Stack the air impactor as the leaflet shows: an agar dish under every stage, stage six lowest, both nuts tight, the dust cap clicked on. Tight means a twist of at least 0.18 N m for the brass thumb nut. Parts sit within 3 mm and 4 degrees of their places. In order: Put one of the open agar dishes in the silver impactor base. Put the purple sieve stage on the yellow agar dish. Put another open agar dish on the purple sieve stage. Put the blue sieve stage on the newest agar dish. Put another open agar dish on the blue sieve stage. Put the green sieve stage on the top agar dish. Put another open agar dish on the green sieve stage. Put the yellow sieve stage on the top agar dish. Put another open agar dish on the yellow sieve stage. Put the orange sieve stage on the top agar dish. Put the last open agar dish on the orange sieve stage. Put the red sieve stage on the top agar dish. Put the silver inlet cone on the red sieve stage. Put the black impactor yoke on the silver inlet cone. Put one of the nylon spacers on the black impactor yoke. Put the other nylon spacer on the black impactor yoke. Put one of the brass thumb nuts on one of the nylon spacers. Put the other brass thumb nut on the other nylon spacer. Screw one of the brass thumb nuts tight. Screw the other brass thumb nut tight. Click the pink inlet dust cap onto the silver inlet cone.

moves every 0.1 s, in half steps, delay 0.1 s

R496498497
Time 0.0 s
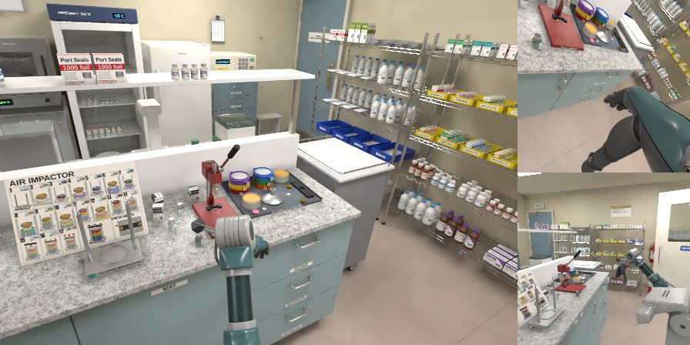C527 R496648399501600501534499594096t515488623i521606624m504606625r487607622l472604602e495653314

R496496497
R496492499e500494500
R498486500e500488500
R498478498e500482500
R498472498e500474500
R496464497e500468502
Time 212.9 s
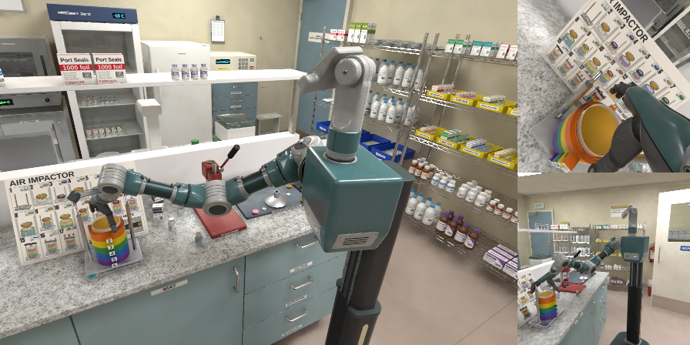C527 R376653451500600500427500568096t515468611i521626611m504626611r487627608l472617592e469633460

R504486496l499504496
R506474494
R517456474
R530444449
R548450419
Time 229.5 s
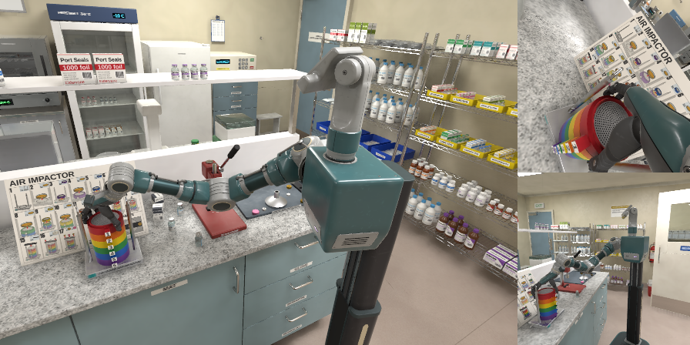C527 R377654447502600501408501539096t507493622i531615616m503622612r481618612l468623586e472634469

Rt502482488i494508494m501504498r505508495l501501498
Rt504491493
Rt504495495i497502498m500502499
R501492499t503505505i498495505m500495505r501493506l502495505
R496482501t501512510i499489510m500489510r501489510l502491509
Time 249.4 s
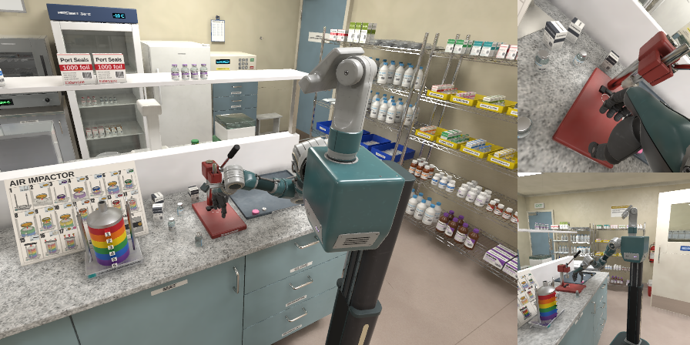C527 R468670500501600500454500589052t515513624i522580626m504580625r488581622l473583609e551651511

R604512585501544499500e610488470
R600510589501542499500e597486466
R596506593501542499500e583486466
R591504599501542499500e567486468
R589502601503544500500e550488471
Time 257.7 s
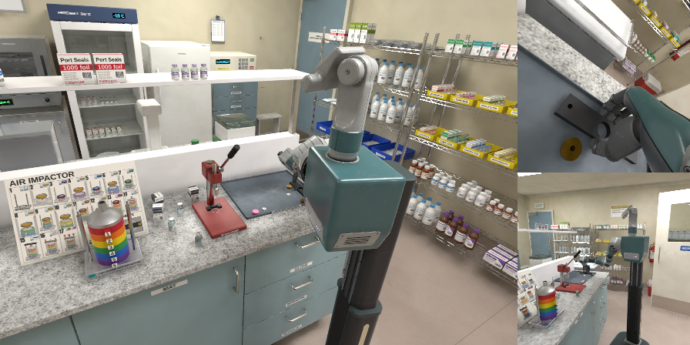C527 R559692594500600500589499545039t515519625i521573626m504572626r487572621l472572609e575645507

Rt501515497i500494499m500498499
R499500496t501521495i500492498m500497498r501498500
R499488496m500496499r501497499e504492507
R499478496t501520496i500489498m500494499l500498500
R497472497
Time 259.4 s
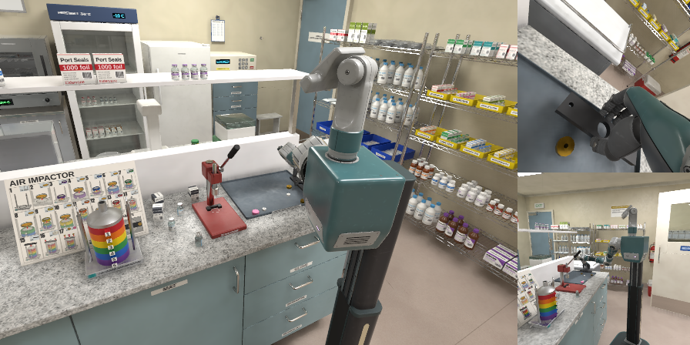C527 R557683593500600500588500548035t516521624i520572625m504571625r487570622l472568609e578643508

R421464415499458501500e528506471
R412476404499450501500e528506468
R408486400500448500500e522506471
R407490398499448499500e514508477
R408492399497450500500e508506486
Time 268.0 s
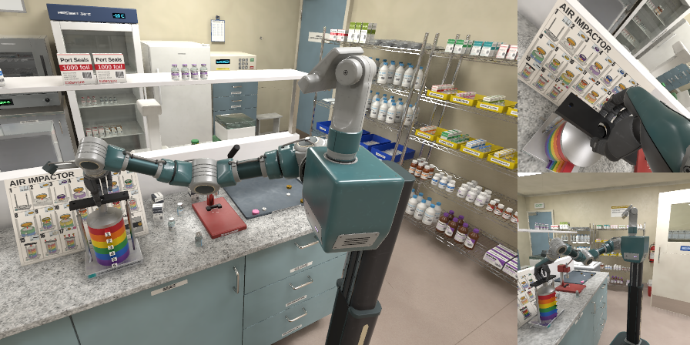C527 R374631451501600502447498585035t516521624i521571625m505571625r488570621l472568609e460612458

R510504496
R510504498
R509504503
hold
R503504506
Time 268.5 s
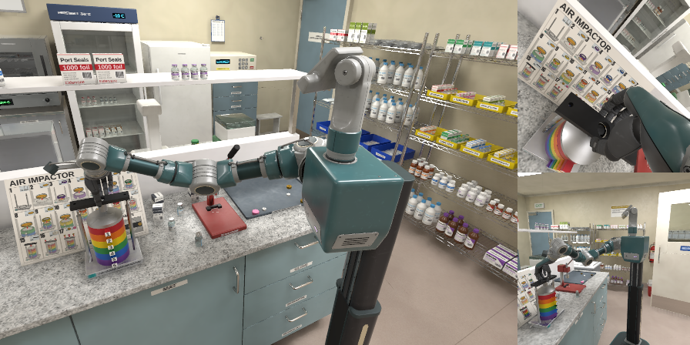C527 R375631450500600503447498585035t516521624i521571625m505571625r488570621l472568609e460613459

R500500500
R501498496
hold
hold
hold
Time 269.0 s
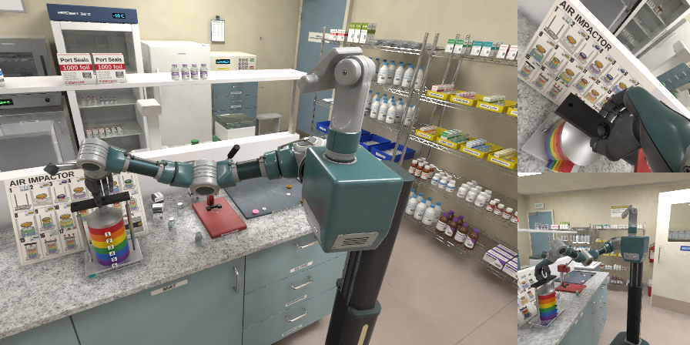C527 R375632451501600503447498585035t516521624i521571625m505571625r488570621l472568609e460613459

Ri500491498m500496499r499498499
R503498497
R503500497
R504504499
R504508499
R503508497
R503508497
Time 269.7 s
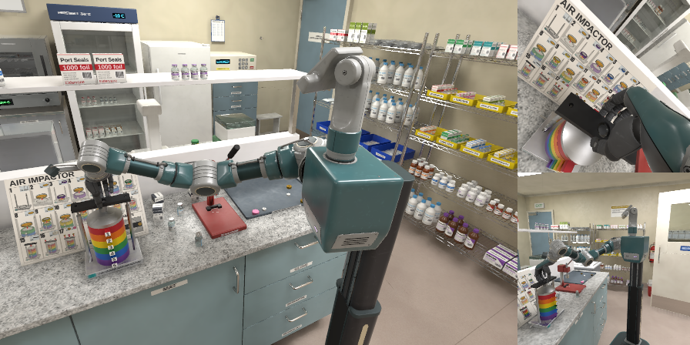C527 R375633451501600502447498585035t515521624i521572625m504571625r487570621l472568609e461614459

R503508497
R503510497
R503510497
R504512499e500500506
R501498499500500500500e500496500
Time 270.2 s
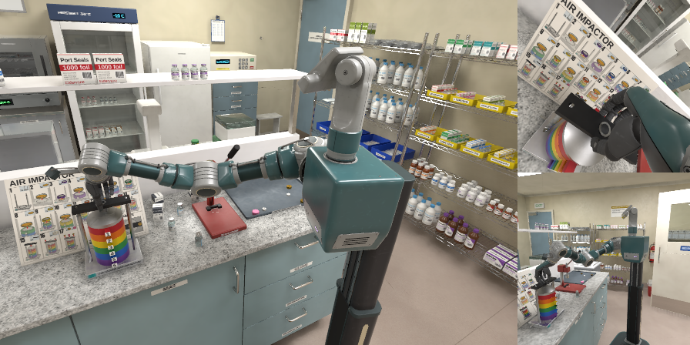C527 R375635451500600503447498585035t515522624i521572625m504571625r487571621l472568609e461615459

R501498499e498498493
hold
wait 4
R504500499t502519495m500494498r501498500
R506502500
hold
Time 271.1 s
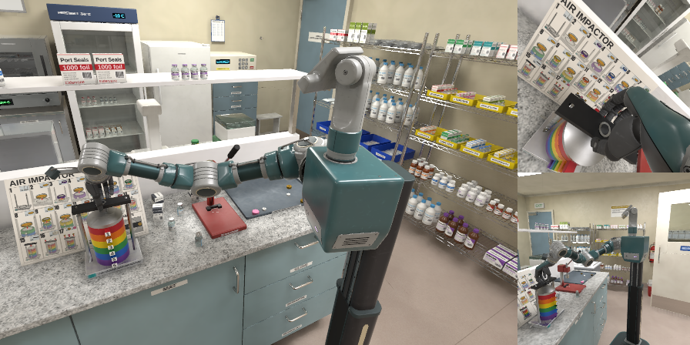C527 R375635451500600502447498585035t515522624i521572625m504571625r487571621l472568609e461615459

R503502500
R501502499
R501502496
hold
R503504494
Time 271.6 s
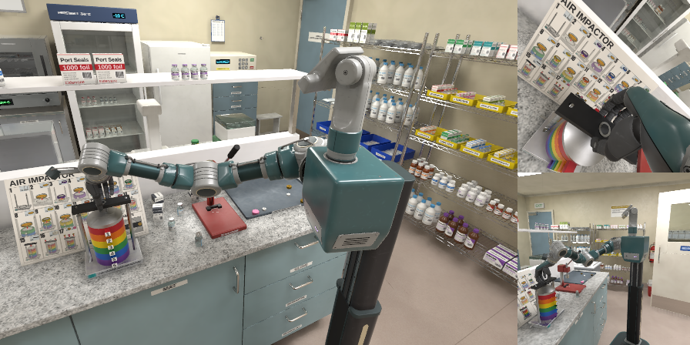C527 R375635451500600502447498585035t515522624i521572625m504571625r487571621l472568609e461615459

hold
R506504494
R506504497
hold
R506504500
hold
R503504500
R503504497
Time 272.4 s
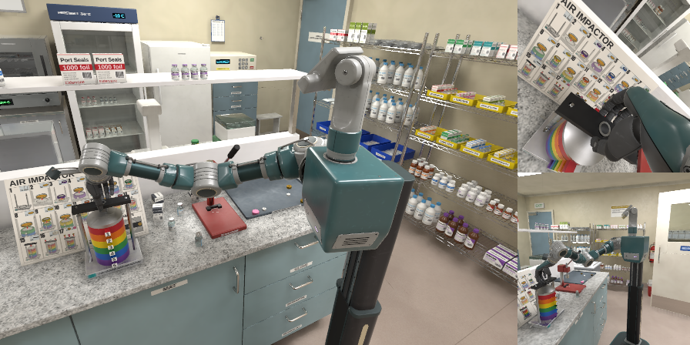C527 R375635451500600503447498585035t516522624i521572625m504572625r487571621l472568609e461615459

R503508497
R503512497
R503516497
R503498497
hold
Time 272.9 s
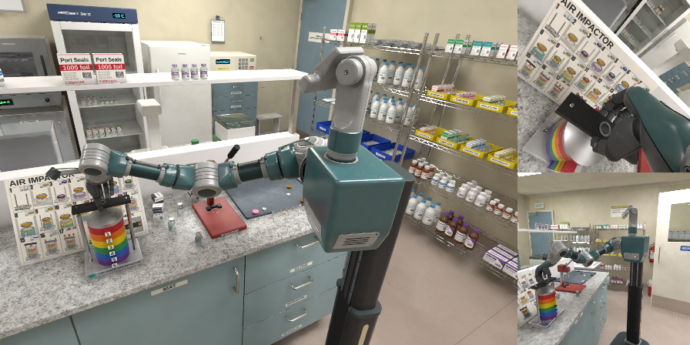C527 R375635451500600503447498585035t515522624i521572625m504571625r487571621l472568609e461615459

hold
hold
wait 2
R504500499
R506502500
hold
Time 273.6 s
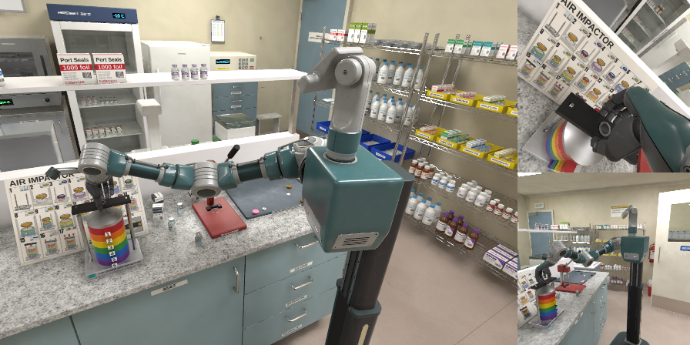C527 R375635451500600502447498585035t516522624i521572625m504572625r487571621l472568609e461615459

R503502500
R501502499
R501502496
R501504496
R503504494
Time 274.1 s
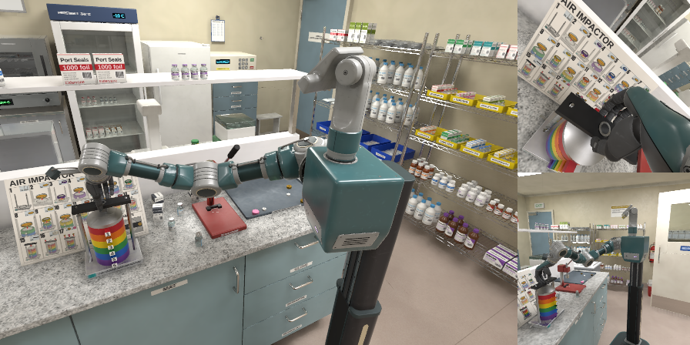C527 R375635451500600502447498585035t516522624i521572625m504572625r487571621l472568609e461615459

hold
R506504494
R507504496
R507504498
R506504500
R504506501
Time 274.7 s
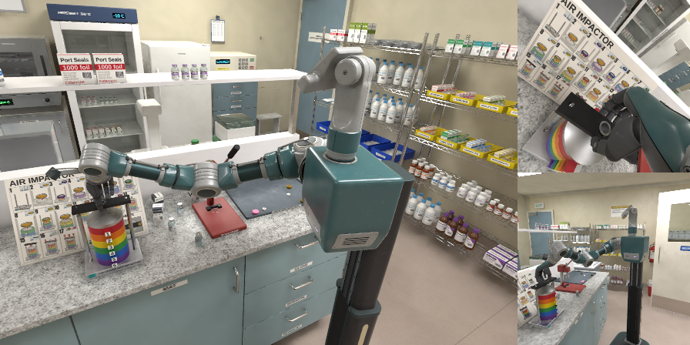C527 R375635450500600503447498585035t516522624i521572625m504572625r487571621l472568609e461616459

hold
R504504499
R503506497
R503510497
R503514497
R503520497
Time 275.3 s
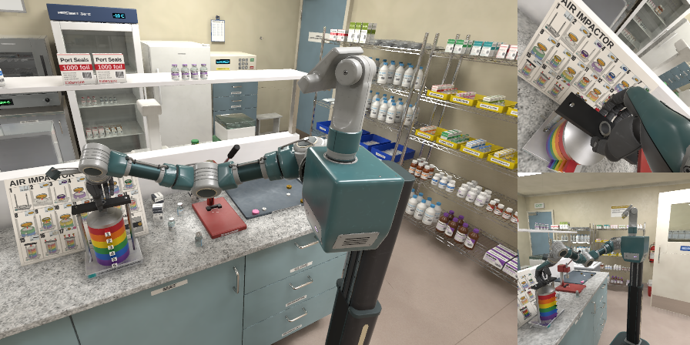C527 R375635451500600503447498585035t516522624i521572625m504572625r487571621l472568609e461616459

R503498497
hold
hold
R504498499
hold
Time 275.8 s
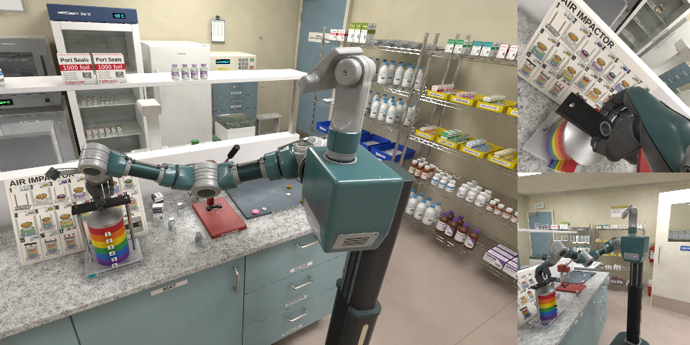C527 R375635451500600502447498585035t515522624i521572625m504572625r487571621l472568609e461615459

hold
R504500499
R506500500
hold
R501502499
R500498497500500500500
R500498494
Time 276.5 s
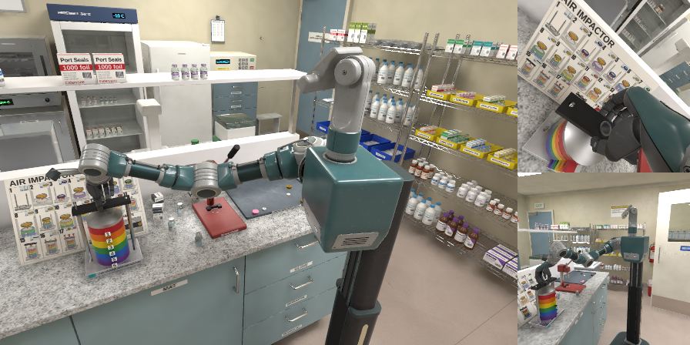C527 R375636451501600502447498585035t516522624i521572625m504572625r487571621l472568609e461616459

R501498493
R503498491
R506498491
R507498493
R507498496
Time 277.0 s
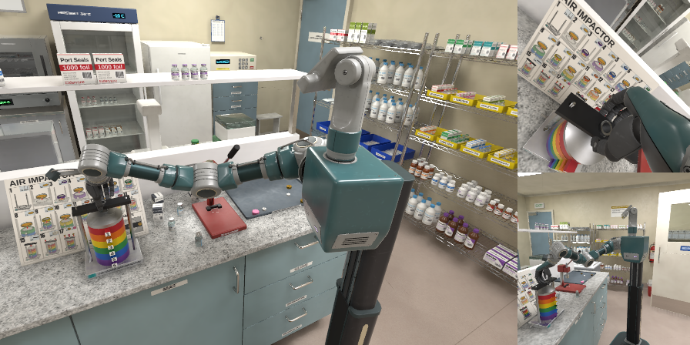C527 R375636450501600503447498585035t515522624i521572625m504572625r487572621l472568609e461616459

R507498498
R507500498t503518496i499489498
R506500500
R503498500
R503496497
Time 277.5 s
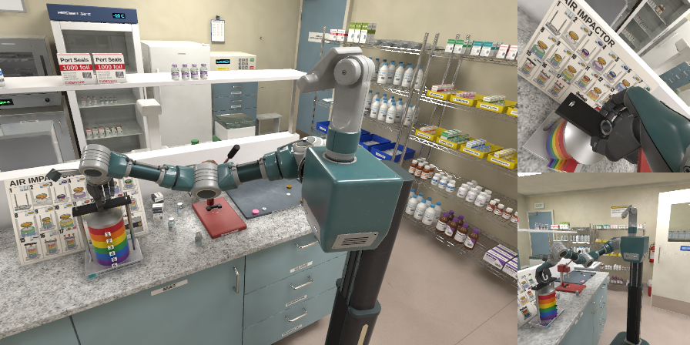C527 R375636451501600502447498585035t516522624i520572625m504572625r487571621l472568609e461616459

R503496494
R503502494
R503508497
R503510497
R503510497
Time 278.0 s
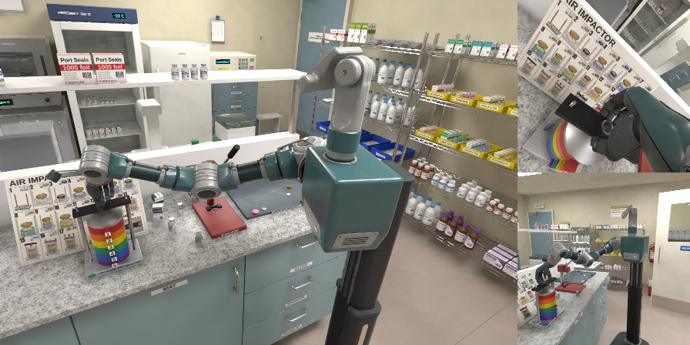C527 R375637450501600502447498585035t516522624i520572626m504572625r487571621l472568609e462617459

R504510496
R504508496
R503504497
hold
hold
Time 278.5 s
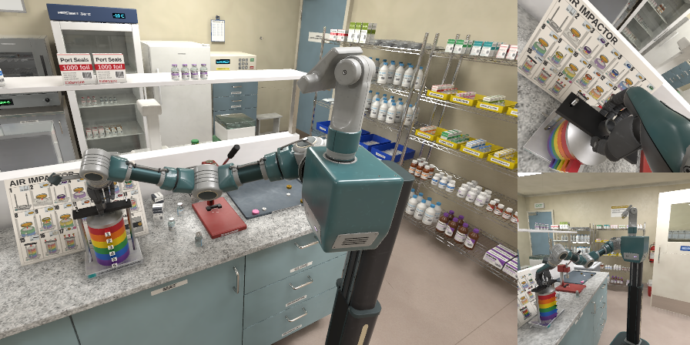C527 R375639450501600502447498585035t516522624i520572625m504572625r487572621l472568609e462618459

Rt501515497i500491498m500495499
Rt501506499i500497499m500498499r500499500
Rt500499500i500501500m500501500r500501500
Rt500499500i500501500m500501500l500502500
Rt500498500i500502500m500502500r500502500l500503500
R504500499t500498500i500502500m500502500r500502500l500504500
Rt500495500i500505500m500505500r500505500l500506500
Rt500492500i500507500m500508500r500509500l500513500
Rm500506500
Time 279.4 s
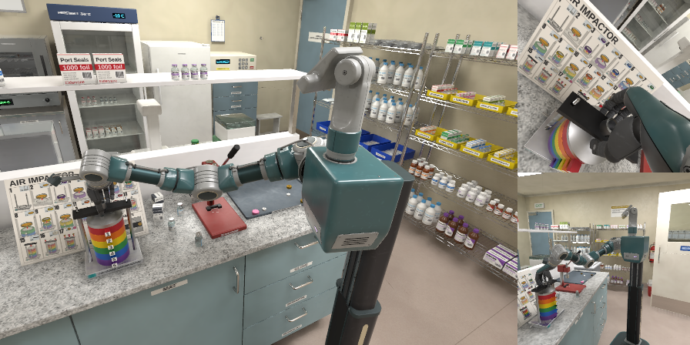C527 R375639450501600502447498585045t515518624i520578625m504577625r487576621l472574609e462618459

Rt500495500
Rm500501500l501503500
hold
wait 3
R503488497e497486497
R503472497e497470497
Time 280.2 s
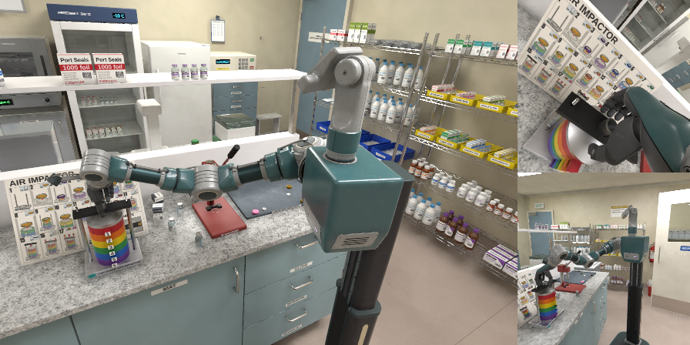C527 R375639450501600502447498585056t515511624i520582625m504582625r487583621l473585609e462617459

R504456499e497456497
R504450499e497450497
R504450499e497452497
R504458499e499456496
R504472499e500464497
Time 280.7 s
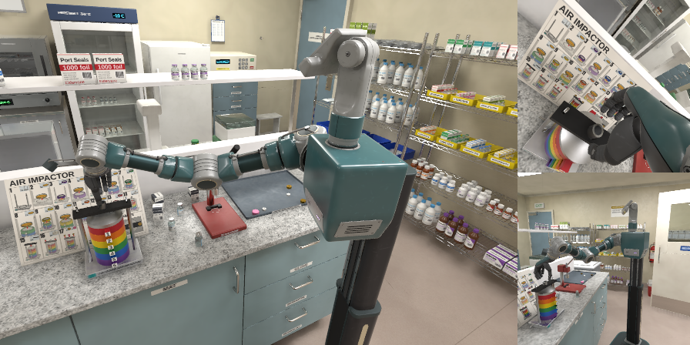C527 R375628450501600502447498585056t515511624i520582625m504582625r487583621l473585609e462608459

hold
hold
hold
hold
hold
Ri500501500
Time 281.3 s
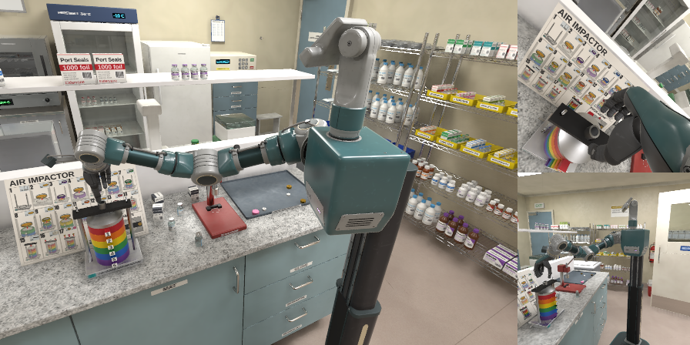C527 R375626450501600502447498585056t515511624i520582625m504582625r487583621l473585609e462604459

Rt500496501i500506501m500492497r500496499
Rt500488501i498514501m501477485r501482492l501487500
Rt500481500i496518499m502463463r502461472l504466490
Rt500481498i495516497m502472457r502463454l506454465
Rm501486470r502478455l504469453
Ri498505499m501497487r501495473l501489463
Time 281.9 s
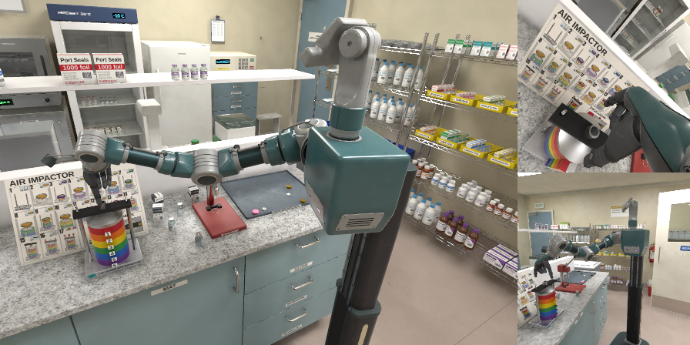C527 R375626450501600502447498585066t515493624i517601625m505546591r489545594l477550598e462604459

Rm500499494l500500485
Rm500500495l500501496
Rr500500499l501500498
hold
Rl501500499
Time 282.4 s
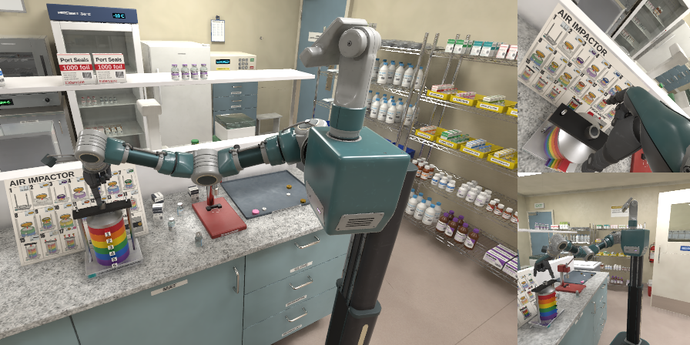C527 R375626450501600502447498585072t515488623i515606624m506544574r490540567l478538561e462604459

Rl500501499
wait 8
R516498498500494500500t500509502i500489502
R531498497500486500500t500515502i500484501
R558498498500472500500t500515500i500484497
R582498496500460500500t500511496i500488490
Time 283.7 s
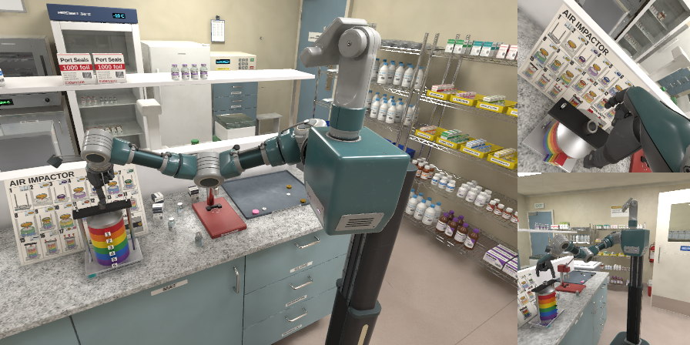C527 R379626450501600502441498581055t515499625i515592625m506544574r490540566l478539560e463607462

R606500494500448500500t500508490i501488483
R622500493499438499500t501511483i501490486e565560591
R630502495499434499500i501490492e572550595
R632504502499436499500t501511491i501492498e579540594
R632512511499438499500t501510497i501495500
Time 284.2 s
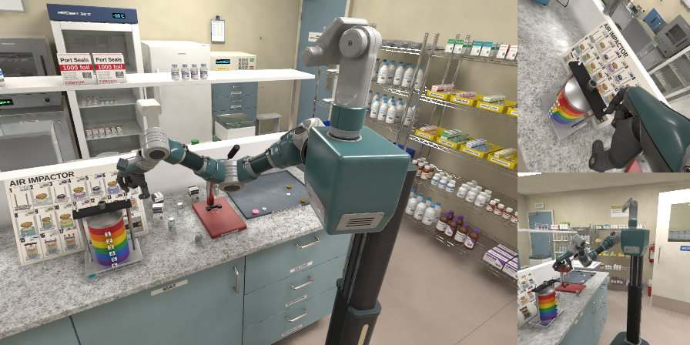C527 R412626449498600503407497535027t516516607i517573607m506544574r490540566l478539560e483626489

R630516521497440497500t499502500i500499500
R628524535497446497500t500506498i501493498m500500498r500501498l501500498
R622528546499452499500t500501499i500499500m501500500r500500499l501500500
R610530551499460499500t501502500m500500501e640474603
R595530548499466499500t500501500i500499500m500500501l500500501e640494563
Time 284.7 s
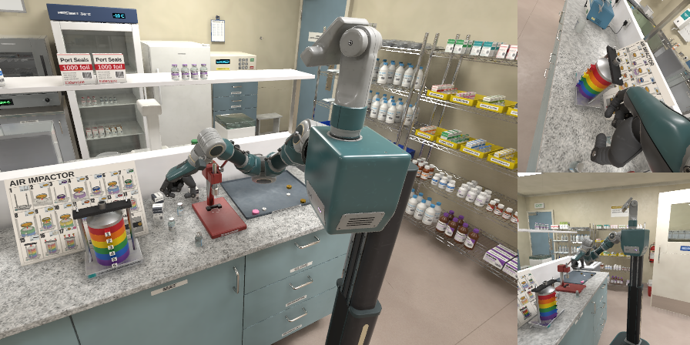C527 R444633459498600501401498489018t517523606i517569607m506544574r490540565l479539559e516627515

R588532552499470499500i500501501r500500501e646540505
R591540564499474499500t500501500e662554474
R594546575501480499500e674530471
R593548585501486499500e671506468
R589548589
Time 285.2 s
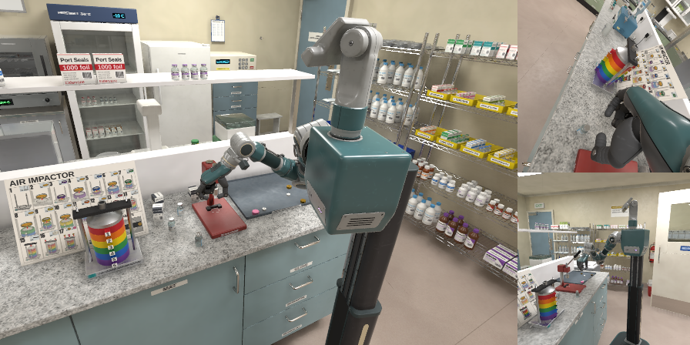C527 R465642474498600500405498468017t517525606i517569608m506544574r490540566l479539559e549635513

R582550594501502499500
R575550598501510499500
R568552602501520499500
R561552604501530499500
R555552607501538499500
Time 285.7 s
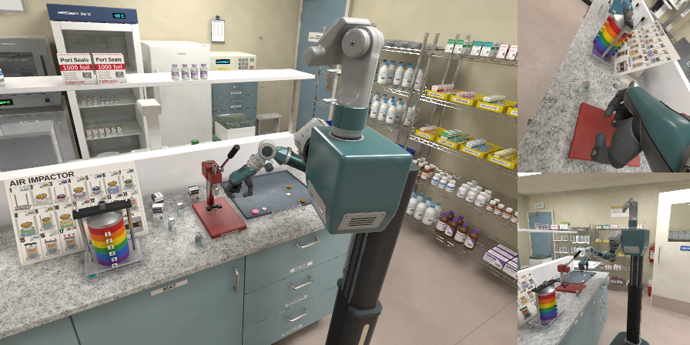C527 R486656501499600500403499477017t517525606i517569608m506544574r490540566l479539559e585632500

R551550608501544499500
R551548611501546499500
R555546610501546499500e512512464
R561542607500544500500
R565536602500542500500
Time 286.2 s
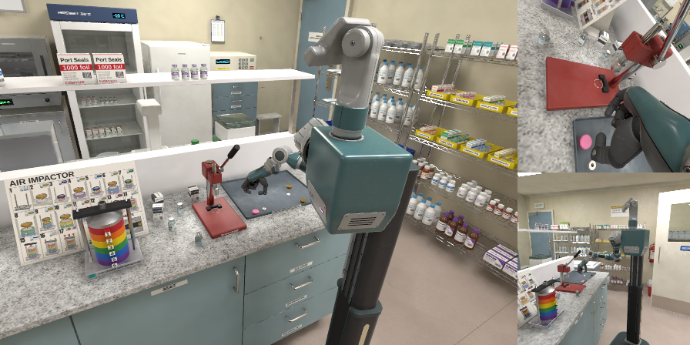C527 R501669531499600500401499516017t517525606i517569608m506544574r490540566l479539559e594632488

R571532602501538499500
R576528599501534499500
R583522595501532499500
R586520592501528499500
R586522589501526499500
